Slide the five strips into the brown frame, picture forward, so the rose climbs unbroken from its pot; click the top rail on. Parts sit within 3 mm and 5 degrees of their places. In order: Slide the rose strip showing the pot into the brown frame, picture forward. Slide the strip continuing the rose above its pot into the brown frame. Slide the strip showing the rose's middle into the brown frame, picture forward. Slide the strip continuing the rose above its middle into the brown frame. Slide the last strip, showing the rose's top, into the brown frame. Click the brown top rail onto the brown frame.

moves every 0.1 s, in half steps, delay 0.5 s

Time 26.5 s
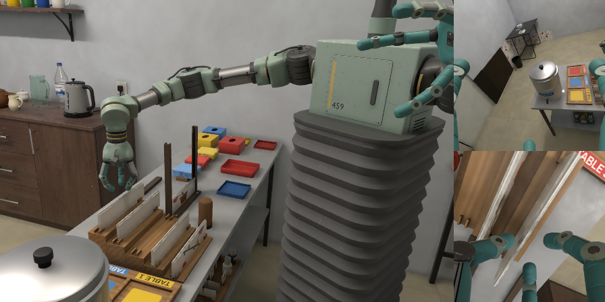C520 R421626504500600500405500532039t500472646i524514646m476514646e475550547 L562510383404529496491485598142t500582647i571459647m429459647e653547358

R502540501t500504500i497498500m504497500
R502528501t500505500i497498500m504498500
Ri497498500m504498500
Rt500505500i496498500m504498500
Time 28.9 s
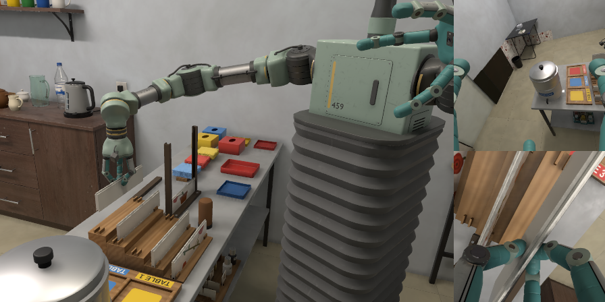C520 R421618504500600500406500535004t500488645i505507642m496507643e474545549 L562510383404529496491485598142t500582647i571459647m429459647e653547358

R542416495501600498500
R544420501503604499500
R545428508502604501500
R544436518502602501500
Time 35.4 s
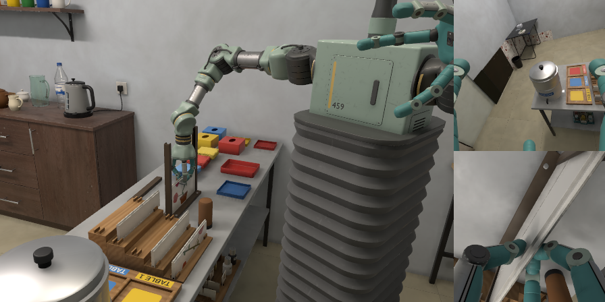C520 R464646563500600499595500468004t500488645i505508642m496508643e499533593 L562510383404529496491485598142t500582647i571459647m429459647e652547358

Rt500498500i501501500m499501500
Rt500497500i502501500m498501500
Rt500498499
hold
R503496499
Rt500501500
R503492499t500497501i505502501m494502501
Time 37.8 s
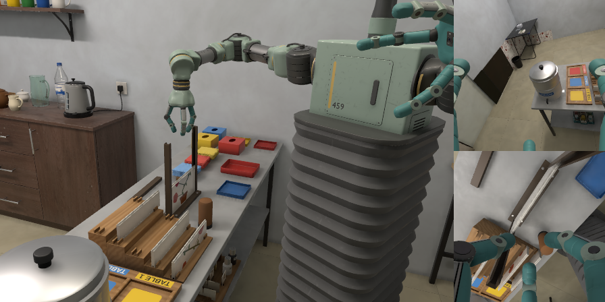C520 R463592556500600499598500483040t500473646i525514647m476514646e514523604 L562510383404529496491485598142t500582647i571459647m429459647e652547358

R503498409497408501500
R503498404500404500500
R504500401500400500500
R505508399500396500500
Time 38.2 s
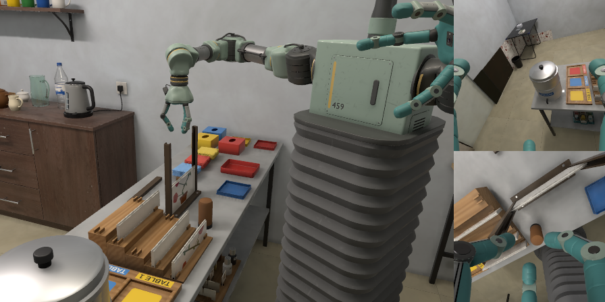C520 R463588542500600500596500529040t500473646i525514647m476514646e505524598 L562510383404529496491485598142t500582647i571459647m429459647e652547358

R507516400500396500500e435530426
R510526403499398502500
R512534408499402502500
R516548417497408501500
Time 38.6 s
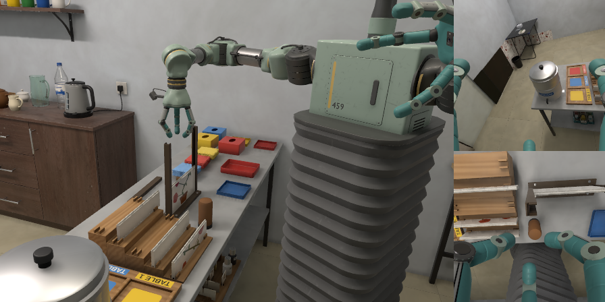C520 R463589527500600500569500573040t500473646i525514647m476514646e495529590 L562510383404529496491485598142t500582647i571459647m429459647e652547358

R519558425498414499500
R521570435500418500500
R523582440500422500500
R529600443500422500500
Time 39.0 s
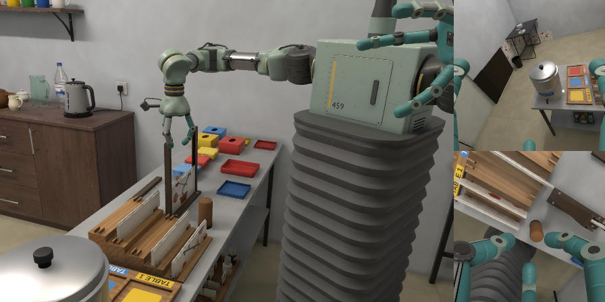C520 R464592511500600500519500598040t500473646i525514647m476514646e486533578 L562510383404529496491485598142t500582647i571459647m429459647e653547358

R533618443500418500500
R536632442499414502500
R539638441497412501500e484564426
R538634443497416501500
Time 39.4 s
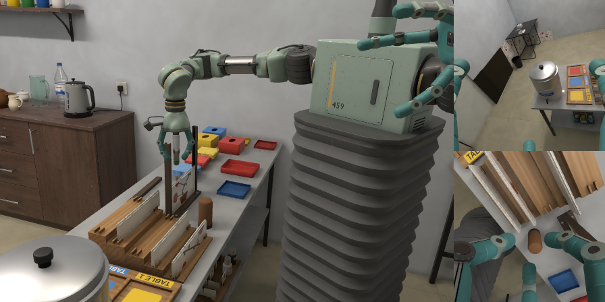C520 R467603500501600500473500596040t500473646i525514647m476514646e481539569 L562510383404529496491485598142t500582647i571459647m429459647e653547358

R535622448498424499500
R529602456500436500500
R525582465500448500500
R518560475499460502500
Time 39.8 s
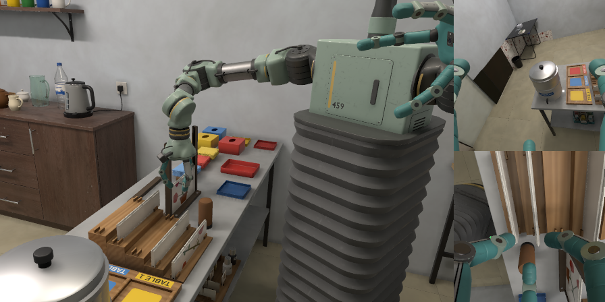C520 R472623490501600500433500574040t500473646i525514647m476514646e478548559 L562510383404529496491485598142t500582647i571459647m429459647e653547358

R514542484499472502500
R510526492499482502500
R507514494
hold
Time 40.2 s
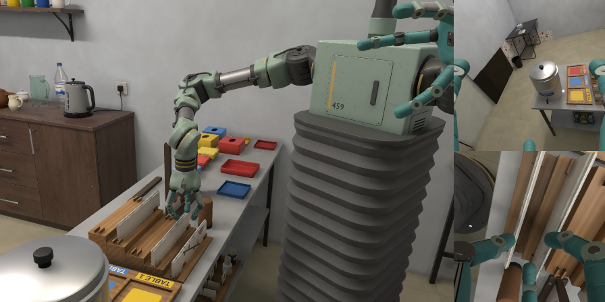C520 R477641482501600501410501544040t500473646i525514647m476514646e477557548 L562510382404529496491485598142t500582647i571459647m429459647e653547358

R500502500500498500500
hold
hold
hold
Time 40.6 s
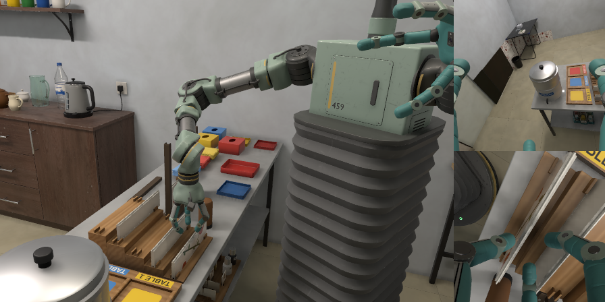C520 R478647480500600500405500532040t500473646i525514647m476514646e477560545 L562510383404529496491485598142t500582647i571459647m429459647e653547358

R502516501t500503501i496497500m503499501
R501536503t500504501i495497500m503498501
R503548503497500501500t500504500m504498500
R503550503t500506500i495497500m505497500
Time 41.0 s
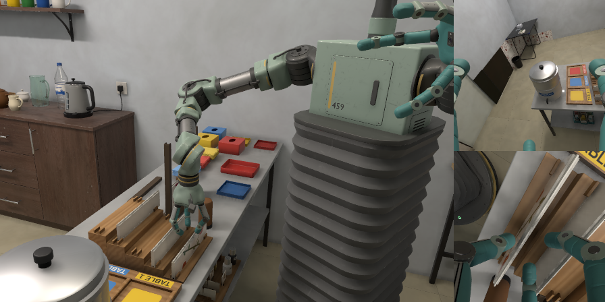C520 R478648480500600500405500531040t500473646i525514647m476514646e477560544 L562510383404529496491485598142t500582647i571459647m429459647e653547358

R502546501t500506500i495497500m505497500
R501542503500500500500t500505500i495497500m505497500
R501530503t500506500i495497500m505497500
Rt500506500i495497500m505497500
Rt500506500i495497500m505497500
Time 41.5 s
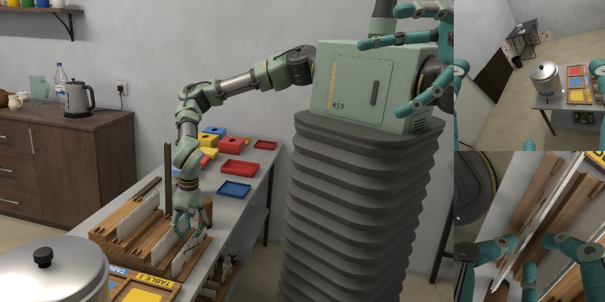C520 R478653480500600500405500531032t500476647i520512647m479512647e478563543 L562510383404529496491485598142t500582647i571459647m429459647e653547358

Rt500500499i499499499m505497499
Rm506496499
Rm506496499
hold
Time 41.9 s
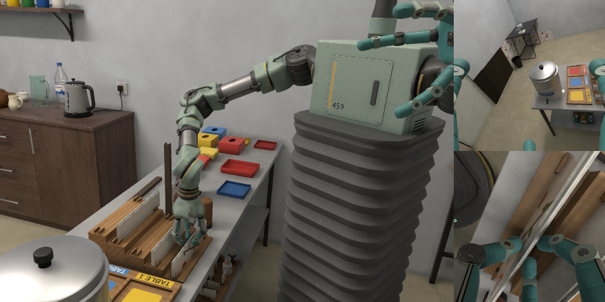C520 R478659480500600500405500531019t500484647i515509647m485509647e479567542 L562510383404529496491485598142t500582647i571459647m429459647e653547358

Rt500516492i481489489m517489488
Rt500531481i466480471m532480469
Rt500539469i460476455m539475452
R502494501i465477460m535476456
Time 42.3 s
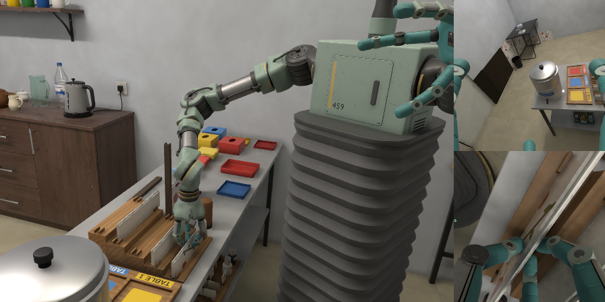C520 R478660480500600500405500531014t500483647i513508647m489507647e479567542 L562510383404529496491485598142t500582647i571459647m429459647e653547358

R502488501t500537471i464477458m536476454
R500474500t500536472
R500450500m536475454
R499422502
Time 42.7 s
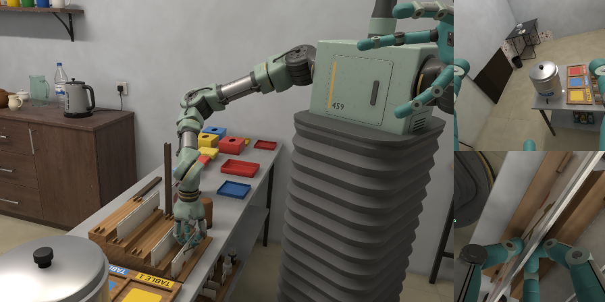C520 R478660480500600500405500531004t500486646i506506643m496506645e479567542 L562510383404529496491485598142t500582647i571459647m429459647e653547358

R498392504
R493368506
R481354513
R468348521
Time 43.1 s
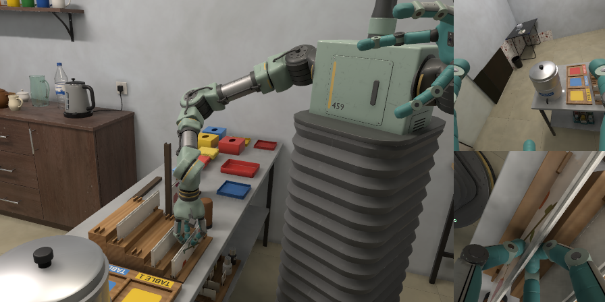C520 R478658480500600500405500531004t500487645i505506643m496506644e479565543 L562510383404529496491485598142t500582647i571459647m429459647e653547358

R453348529
R445350532498500499500
R442352535
R441352537
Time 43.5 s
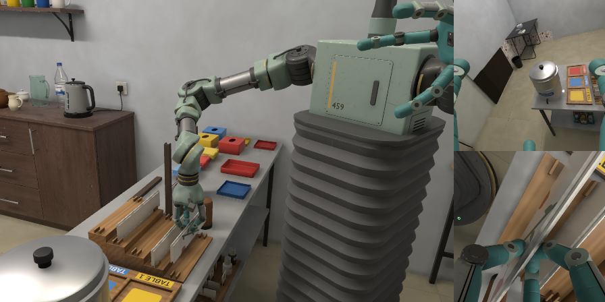C520 R477642480500600500405500531004t500487645i505506643m496506644e476555547 L562510383404529496491485598142t500582647i571459647m429459647e653547358

R439354536
R442356539500500500500
R448368546
R456384561499500502500
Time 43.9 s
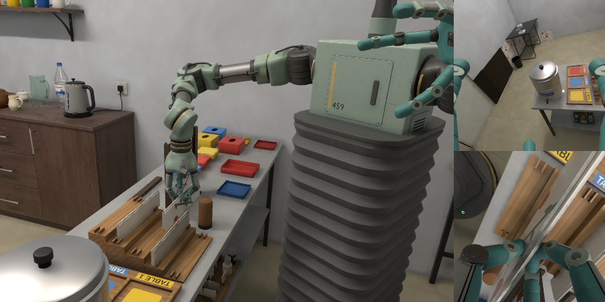C520 R470618484500600499405500531004t500487645i505506643m496506644e475542555 L562510383404529496491485598142t500582647i571459647m429459647e653547358

R472410584
R486436606497500501500
R502464629
R512486645497500501500
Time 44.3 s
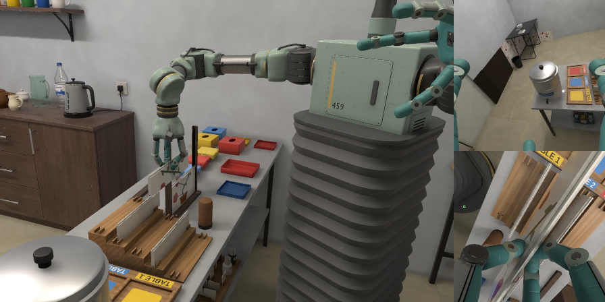C520 R460595490500600499405500531004t500487645i505506643m496506644e476532560 L562510383404529496491485598142t500582647i571459647m429459647e653547358

R519498654
R523502659
R525504659497500501500
R524504657
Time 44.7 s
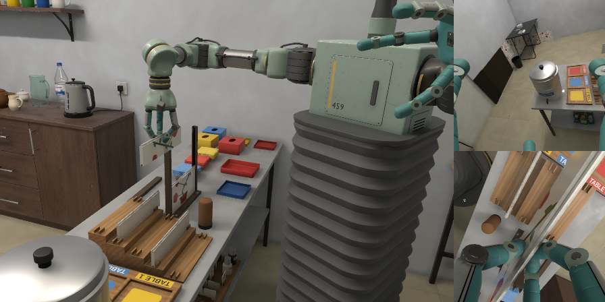C520 R455582503500600498405500531004t500487645i505506643m496506644e483527573 L562510383404529496491485598142t500582647i571459647m429459647e653547358

R524504648
R523502636e591504569
R519502615500500500500e576504551
R516500593e560504537
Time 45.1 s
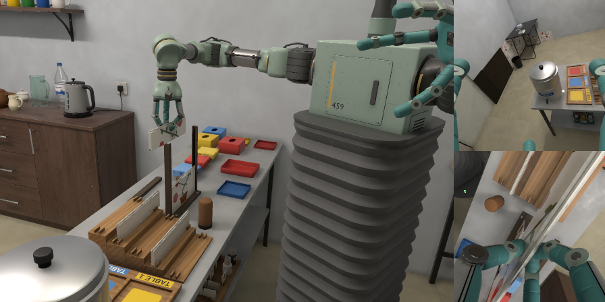C520 R457581527499600496405500531004t500487645i505506643m496506644e497529591 L562510383404529496491485598142t500582647i571459647m429459647e653547358

R513500568e544502525
R509498548e530500516
R506498529
R504498520
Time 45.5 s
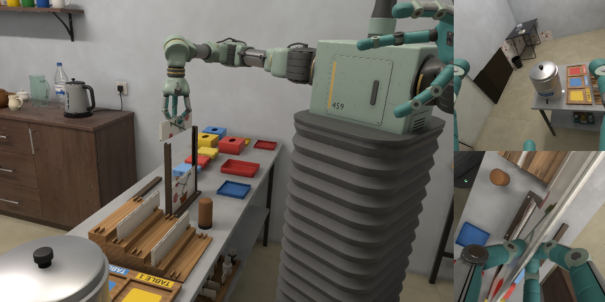C520 R461582550499600495405500531004t500487645i505506643m496506644e513529604 L562510383404529496491485598142t500582647i571459647m429459647e652547358

hold
hold
hold
hold
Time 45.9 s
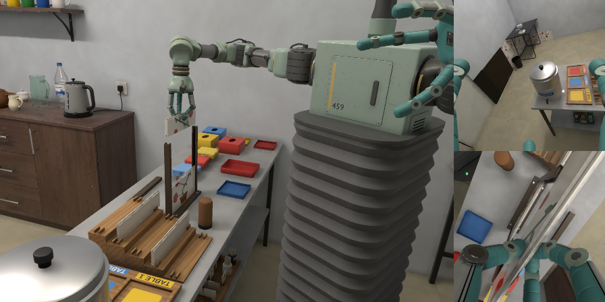C520 R462583561499600495405501531004t500487645i505506643m496506644e519529607 L562510383404529496491485598142t500582647i571459647m429459647e652547357

R503506497501500503500
R504516495
R504526495500502504500
R503528497
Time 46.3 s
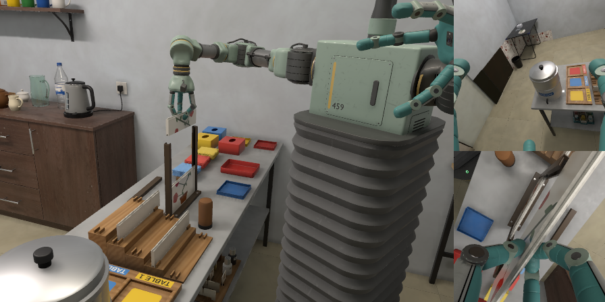C520 R462583563499600495405501531004t500487645i505506643m496506644e520529608 L562510383404529496491485598142t500582647i571459647m429459647e652547357

R504522502
R504514506
R506508507503500499500
R506504507
R503506503507500499500
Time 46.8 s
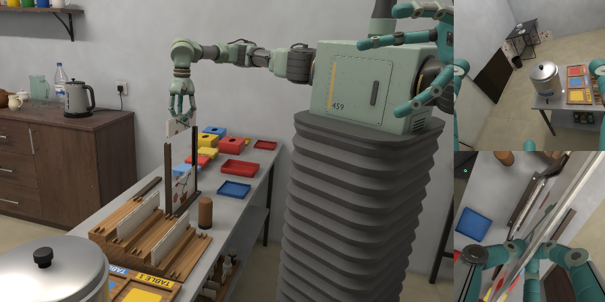C520 R462586563497600495405499531004t500487645i505506643m496506644e520530608 L562510383404529496491485598142t500582647i571459647m429459647e652547357

R503508499510500498500
R502514496
R502522496
R502540496e487512494 Le497500501
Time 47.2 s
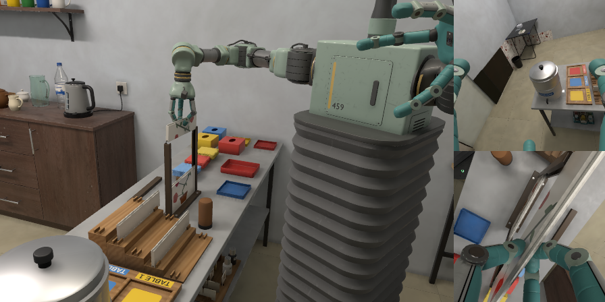C520 R462589563497600496405499532004t500487645i505506643m496506644e521530608 L562510383404529496491485598142t500582647i571459647m429459647e652547357

R501560498e488516492
R501580498e488518492
R503594499e485514491
R503602499e483512490
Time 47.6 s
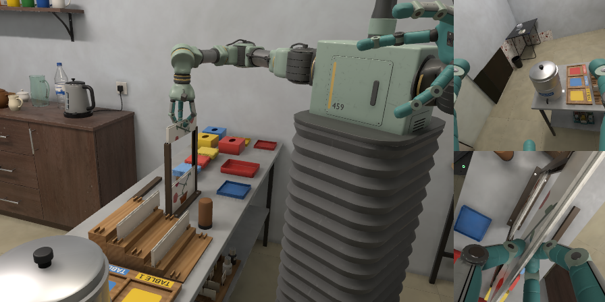C520 R462591563498600500405498532004t500487645i505506643m496506644e519530607 L562510383404529496491485598142t500582647i571459647m429459647e652547357

R504606500e476514485
R504608500e473514483
R504604502e466514478
R504590502
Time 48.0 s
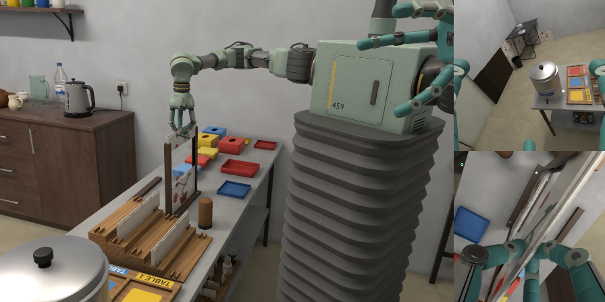C520 R462601563499600501405498532004t500487645i505506643m496506644e517532606 L562510383404529496491485598142t500582647i571459647m429459647e652547358

R504570502
R504550502
R504536502e474492484
R503520499
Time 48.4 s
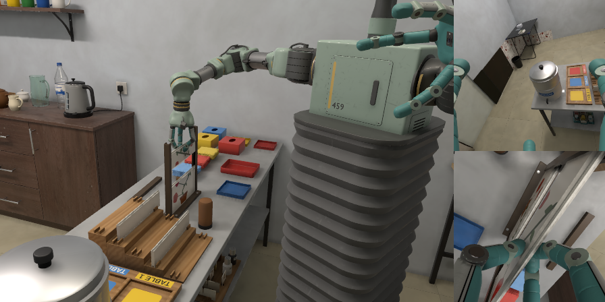C520 R462618563499600501405499532004t500487645i505506643m496506644e513534604 L562510383404529496491485598142t500582647i571459647m429459647e652547358

hold
R503502499500500500500
hold
hold
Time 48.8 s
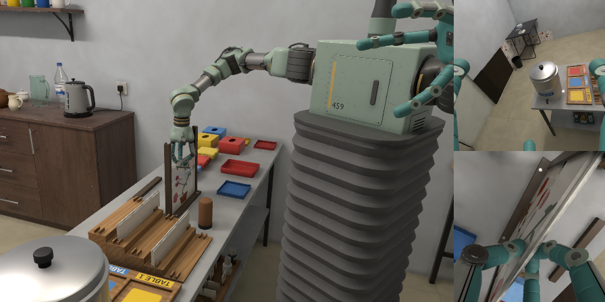C520 R462630563498600500405498532004t500487645i505506643m496506644e509534601 L561510383404529496491485598142t500582647i571459647m429459647e652547358

hold
R502498501t500520489i479486483m522485481
R502496501t500501500i499500500m501500500
Rt500499500i501501500m499501500
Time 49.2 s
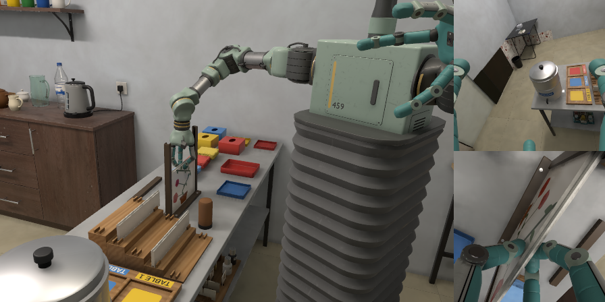C520 R462632563498600500405498532003t500487645i505506643m496506644e508534600 L562510383404529496491485598142t500582647i571459647m429459647e652547358

Rt500498500i502501500m498501500
Rt500498499i502500499m498500499
Rt500498499
Ri501500500
hold
Rt500501500
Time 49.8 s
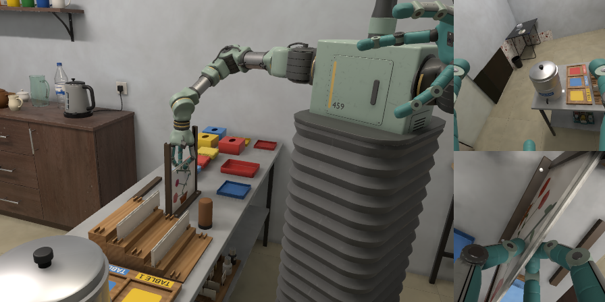C520 R462631563499600500405498532008t500485646i507508644m494508645e508533600 L562510383404529496491485598142t500582647i571459647m429459647e652547358

Rt500503500
hold
R503496499t500502500
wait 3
R503472499t500492500i510504501m488505501
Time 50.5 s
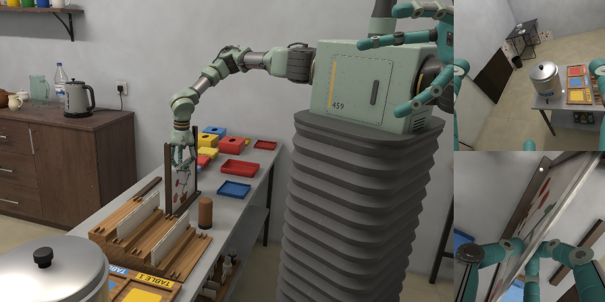C520 R462631563499600500405499532011t500484645i509509644m492509645e508533600 L562510383404529496491485598142t500582647i571459647m429459647e652547358

R502442496t500487501i516506502m482507501
R501402494t500487501m483506501
R502372492t500494501i509503502m491503501e534492522
R500350491i503501501e532488521
R499344488e522488515
R495352478e503486503
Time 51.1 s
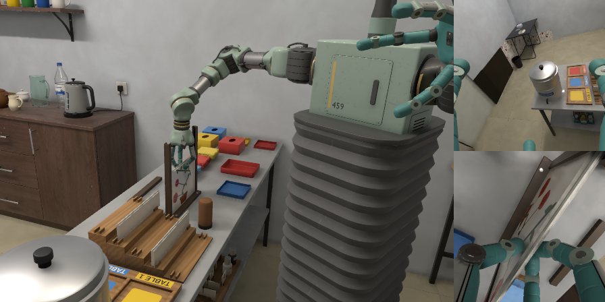C520 R462630562499600500405498532019t500481645i513510644m488510645e509533601 L561510383404529496491485598142t500582647i571459647m429459647e652547358

R490370460m501499500e477488487
R478402433
R468434403
R457462379
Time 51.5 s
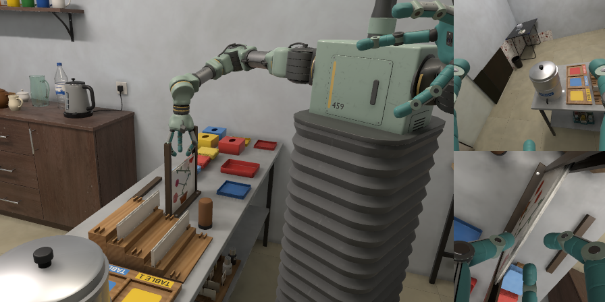C520 R462611561498600500405498532041t500472646i524514646m475515646e515531605 L562510383404529496491485598142t500582647i571459647m429459647e652547358

R451482363
R449496357
R451506358498498499500
R453522368
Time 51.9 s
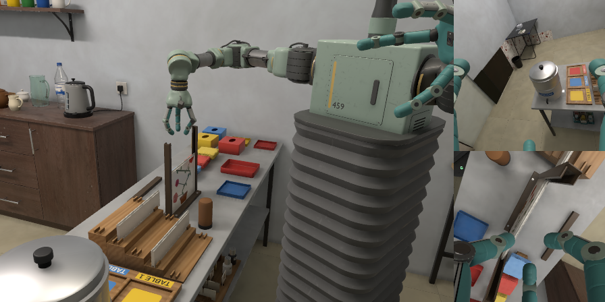C520 R459591554498600500405498532040t500472646i524514646m476514646e510530602 L562510383404529496491485598142t500582647i571459647m429459647e652547358

R457538379
R461558394
R463580408
R467602423
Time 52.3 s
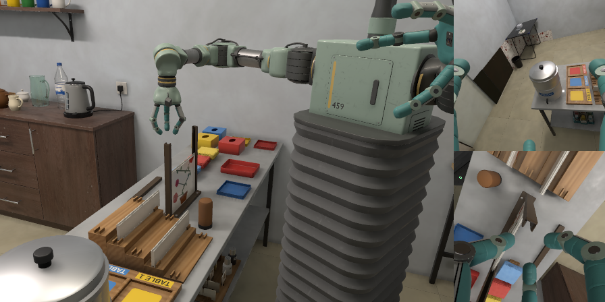C520 R451589533499600501405499532040t500472646i524514646m476514646e493529587 L561510383404529496491485598142t500582647i571459647m429459647e652547358

R470620437
R474626451e470548427
R479622459
R484604468
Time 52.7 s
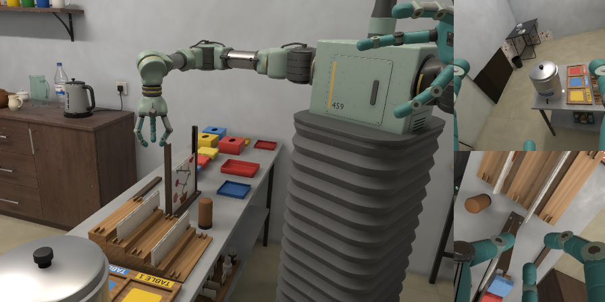C520 R444595514499600500405499531040t500472646i524514646m476514646e482531572 L562510383404529496491485598142t500582647i571459647m429459647e652547358

R489584477
R492560483498500499500
R494542489
R497526492
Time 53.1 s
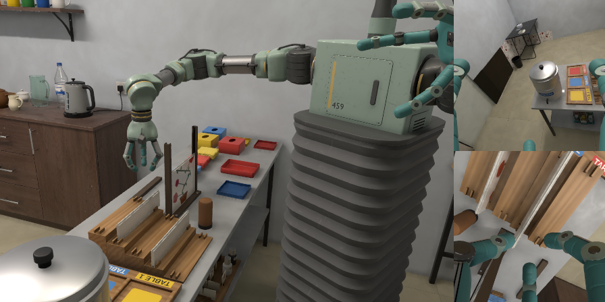C520 R439614504500600500405500531040t500472646i524514646m476514646e477539560 L562510383404529496491485598142t500582647i571459647m429459647e652547358

R500516496
hold
hold
hold
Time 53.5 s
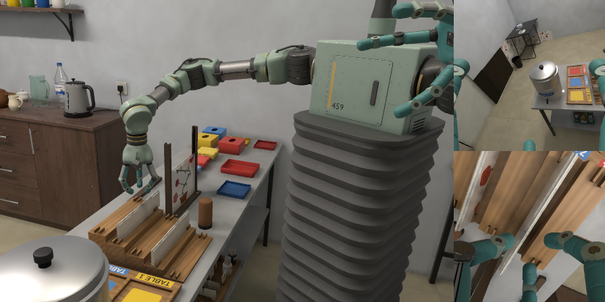C520 R437628500500600500405500531040t500472646i524514646m476514646e475544554 L562510383404529496491485598142t500582647i571459647m429459647e652547358

hold
R501516503t500505500i496498500m503498500
R501536503
R501550503502500501500i496497500m503498500
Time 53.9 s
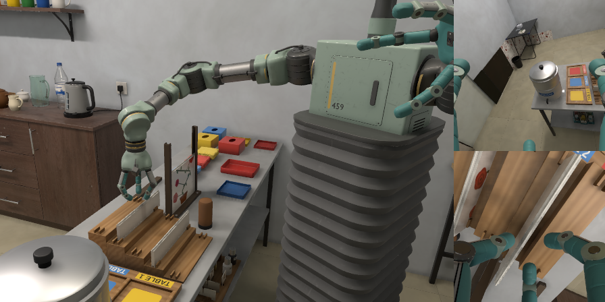C520 R436631499500600500405500531040t500472646i524514646m476514646e475546552 L562510383404529496491485598142t500582647i571459647m429459647e652547358

R501550503t500505500i496497500m503498500
R502546501i496497500m503498500
R502542501t500505500i496498500m503498500
R502528501t500505500i496498500m504498500
R502514501499500502500t500505500i496498500
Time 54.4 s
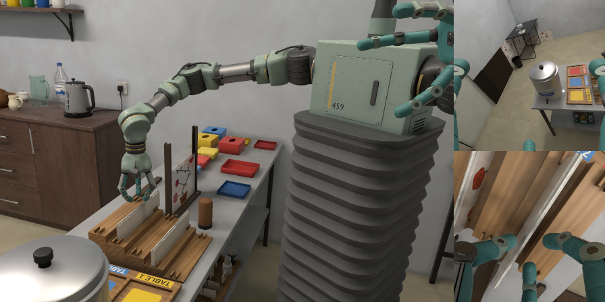C520 R436634499500600500405500531033t500476646i521513646m478513646e475548551 L562510383404529496491485598142t500582647i571459647m429459647e652547358

Rt500505500i496498500m504498500
Rt500505500i496497500m504498500
Rt500499500i496497500
Ri495496500m499500500
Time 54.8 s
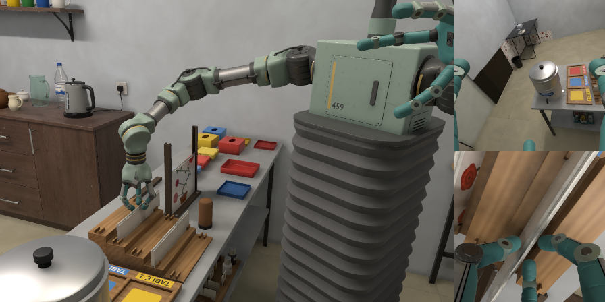C520 R436642499500600500405500531024t500481646i517510646m482511646e475552549 L562510383404529496491485598142t500582647i571459647m429459647e652547358

Ri495496499
Rt500503499i498498499m501499500
Rt500518491i481488486m520488488
Rt500532480i466479467m536479470
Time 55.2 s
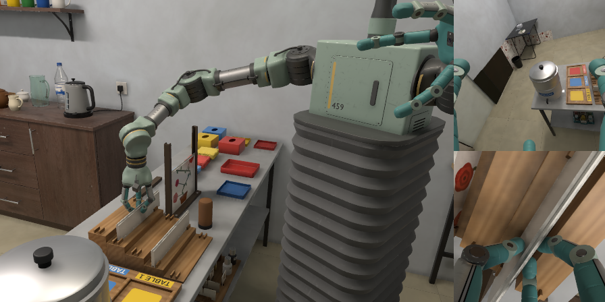C520 R436643499499600500405499531016t500486647i514509647m485509647e476552549 L562510383404529496491485598142t500582647i571459647m429459647e652547358

Rt500539469i460475451m540476455
Ri465475457m534477462
Rt500537470i464476456m534477460
R502488501t500536471i465475456
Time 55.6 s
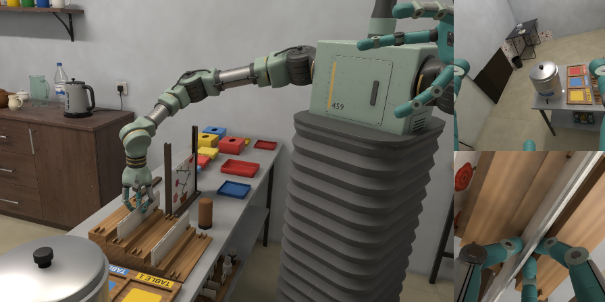C520 R436643499499600500405499531014t500484647i510507647m486508646e476552549 L562510383404529496491485598142t500582647i571459647m429459647e652547358

R502474501
R502444501
R502414501
R502388501500502500500
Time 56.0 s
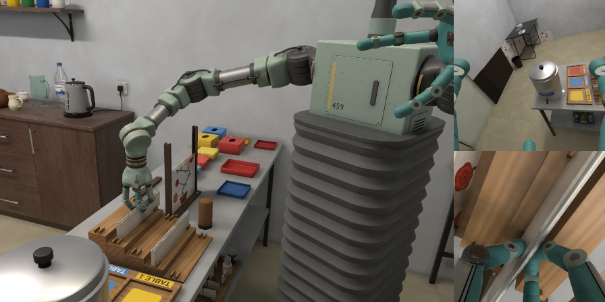C520 R436643499499600500405499531004t500487645i504507644m494507643e476552549 L562510383404529496491485598142t500582647i571459647m429459647e652547358

R504376502500508500500
R506374501500520500500
R508376502501536498500
R510380502501558498500
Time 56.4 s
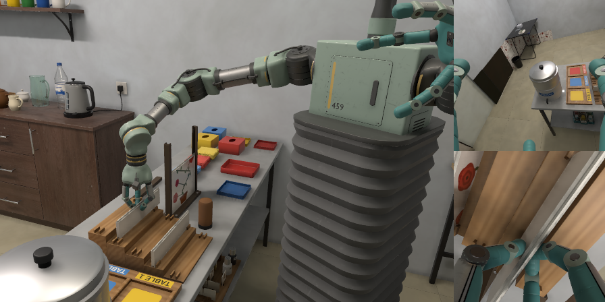C520 R436639499499600500405499531004t500488645i504507644m495507643e475549551 L562510383404529496491485598142t500582647i571459647m429459647e652547358

R511384501501578498500
R513390501502590501500
R515398500502596501500
R514404502502598501500
